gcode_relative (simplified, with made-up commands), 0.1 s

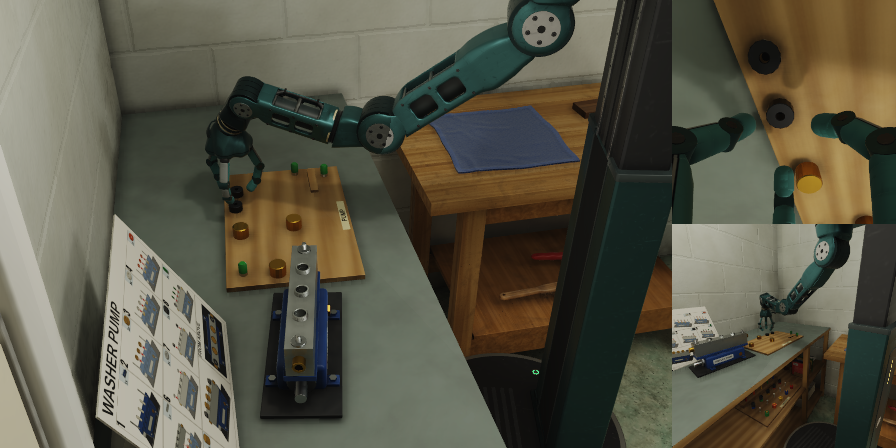R 657 -95 73, -1 1 -100, -82 57 1, 53, tips 0 -36 152, 30 17 153, -30 17 153. Base. Camera 333 1253 934, 6 -82 -57, -100 -7 -2

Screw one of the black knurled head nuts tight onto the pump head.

G91 G1 X1.4 Y-1.5 Z-4.6 A0.0 B0.0 C0.0 S53.8
